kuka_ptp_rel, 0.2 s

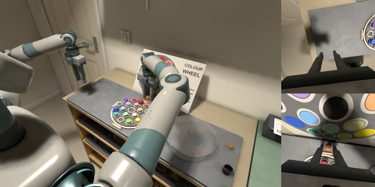R joints 97 -2 -102 55 -77 84 -125, 717 64 38, 0 0 -100, 0 -100 0, 40. L joints 99 69 -81 113 100 -105 45, 506 425 146, 0 0 -100, 0 -100 0, 44. Torso joints 618. Base. Camera 54 -364 664, 64 47 -61, 58 -81 -1

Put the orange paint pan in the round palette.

R: PTP_REL {A1 -0.03, A2 -0.15, A3 -0.02, A4 -0.29, A5 0.04, A6 0.12, A7 -0.14}
R: GRIP(0.0)
